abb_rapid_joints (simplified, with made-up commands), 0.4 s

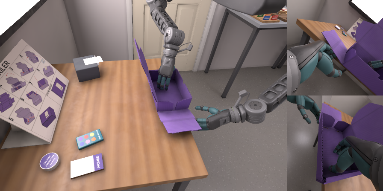R joints 54 14 -91 96 34 -59 42, 402 119 750, -7 -7 -99, 65 75 -10, 51, tips 15 14 124, 21 78 125, 4 81 125, -13 80 122. L joints -38 18 17 105 103 -33 -9, 365 318 731, 41 -83 -39, -87 -48 11, 52, tips 15 -13 125, 20 -80 126, 4 -80 125, -13 -81 121. Torso joints 327. Base. Camera 742 674 1275, -26 -67 -69, -94 34 2
T_ROB_R: MoveAbsJ [53.8,14.3,-91.5,96.2,33.6,-59.3,41.8], v10, fine, tool0;
T_ROB_R: g_MoveTo 50.8;
T_ROB_R: Set_thumb [14.7,13.7,124.3];
T_ROB_R: Set_index [21.0,78.1,125.3];
T_ROB_R: Set_middle [3.8,81.0,125.0];
T_ROB_R: Set_ring [-12.8,80.5,122.0];
T_ROB_L: MoveAbsJ [-38.0,17.9,16.8,104.7,103.1,-33.1,-9.2], v10, fine, tool0;
T_ROB_L: g_MoveTo 52.0;
T_ROB_L: Set_thumb [15.2,-13.1,124.6];
T_ROB_L: Set_index [20.3,-79.8,125.5];
T_ROB_L: Set_middle [3.7,-80.3,125.0];
T_ROB_L: Set_ring [-12.5,-81.1,121.3];
Set_torso [326.6];
Set_base [0.0,0.0,0.0];

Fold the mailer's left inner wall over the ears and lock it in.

T_ROB_R: MoveAbsJ [53.6,13.9,-92.0,95.3,34.2,-59.8,41.5], v20, fine, tool0;
T_ROB_R: g_MoveTo 56.7;
T_ROB_R: Set_thumb [14.7,13.6,124.3];
T_ROB_R: Set_index [20.9,88.5,125.3];
T_ROB_R: Set_middle [4.7,82.3,126.0];
T_ROB_R: Set_ring [-12.8,80.6,122.0];
T_ROB_L: MoveAbsJ [-37.5,28.0,17.3,107.4,98.8,-37.9,-7.5], v150, fine, tool0;
T_ROB_L: g_MoveTo 52.6;
T_ROB_L: Set_index [20.6,-80.5,125.5];
T_ROB_L: Set_middle [3.8,-80.8,125.7];
Set_base [0.2,0.0,0.0];
